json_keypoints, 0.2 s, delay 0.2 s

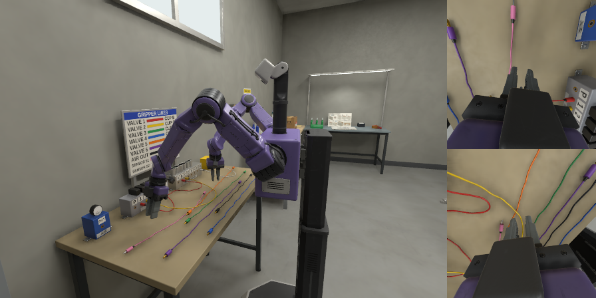R 412 -127 78, 8 -14 -99, -86 -52 0, 19. L 515 330 79, 16 22 -96, 94 -32 8, 20. Base. Camera -24 1003 521, 31 -92 -22, -95 -31 -2
{"right": {"points": [401.8, -110.3, 195.9, 428.7, -117.4, 77.6, 395.1, -137.6, 77.6]}, "left": {"points": [495.8, 304.5, 194.1, 533.8, 324.1, 80.2, 495.9, 336.9, 76.9]}, "base": [0.0, 0.0, 0.000]}

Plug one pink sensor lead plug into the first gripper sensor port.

{"right": {"points": [389.8, -71.5, 193.5, 413.9, -81.6, 74.8, 376.7, -93.8, 74.7]}, "left": {"points": [515.8, 400.5, 192.5, 540.8, 428.4, 76.7, 500.9, 433.0, 76.2]}}
